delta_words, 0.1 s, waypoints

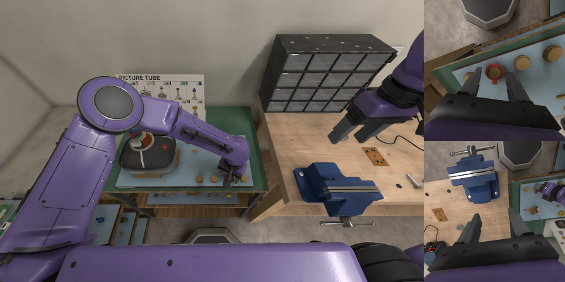R 344 305 233, 0 100 0, -100 0 -5, 60. L 76 608 254, 0 100 0, -87 0 49, 56. Base. Camera 1402, 0 81 58, 100 0 0

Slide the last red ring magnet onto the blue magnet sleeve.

R up 1 away 1 L down 16 away 2 tipaway 0 B501500500
